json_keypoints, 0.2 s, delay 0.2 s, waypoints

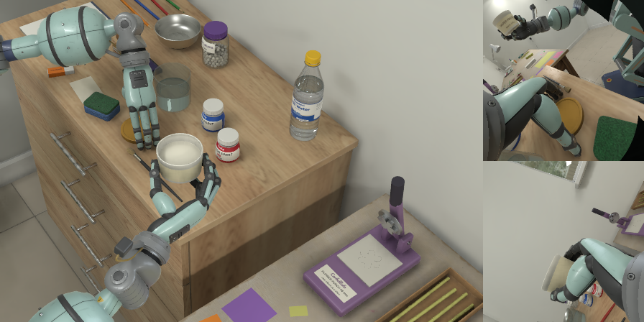R 537 200 214, -29 91 31, 95 30 0, 66, tips 15 8 125, 21 90 125, 3 90 125, -11 48 116. L 382 487 12, 2 -3 -100, -40 91 -4, 96, tips 15 13 123, 21 -106 124, 4 -106 125, -13 -107 122. Camera 722 -600 1061, -7 70 -71, 99 13 3
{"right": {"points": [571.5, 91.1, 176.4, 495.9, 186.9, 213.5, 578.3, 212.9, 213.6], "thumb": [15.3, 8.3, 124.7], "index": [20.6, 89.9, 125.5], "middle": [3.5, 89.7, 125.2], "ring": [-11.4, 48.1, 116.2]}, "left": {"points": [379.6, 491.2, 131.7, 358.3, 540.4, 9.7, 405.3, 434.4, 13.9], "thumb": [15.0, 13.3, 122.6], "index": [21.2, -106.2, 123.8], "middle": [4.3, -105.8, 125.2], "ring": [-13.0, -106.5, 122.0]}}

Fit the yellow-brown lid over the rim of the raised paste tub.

{"right": {"points": [571.7, 91.7, 176.4, 503.6, 189.7, 214.4, 572.3, 211.4, 213.4], "thumb": [19.0, 53.5, 112.9], "index": [20.2, 61.7, 122.5], "middle": [4.1, 72.5, 122.2], "ring": [-11.4, 47.9, 116.1]}, "left": {"points": [379.8, 491.2, 127.0, 357.7, 538.3, 5.4, 404.2, 437.5, 8.7], "thumb": [15.1, 7.0, 123.7], "index": [21.2, -96.2, 124.8], "middle": [4.3, -100.4, 125.0], "ring": [-13.0, -101.5, 122.0]}}
